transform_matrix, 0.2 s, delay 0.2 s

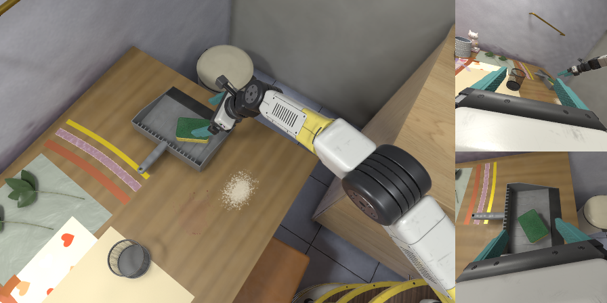R 802 -520 147, 60 -6 -80, -9 -100 0, 110. L 614 102 247, 76 -65 -7, -63 -75 20, 110. Camera 622 -62 1026, 8 -39 -92, -95 -31 4
right matrix: 0.798 -0.088 0.597 0.802 -0.068 -0.996 -0.055 -0.520 0.599 0.003 -0.801 0.147; gripper: 0.110
left matrix: 0.183 -0.628 0.757 0.614 0.106 -0.752 -0.650 0.102 0.977 0.199 -0.071 0.247; gripper: 0.110

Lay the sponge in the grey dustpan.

done
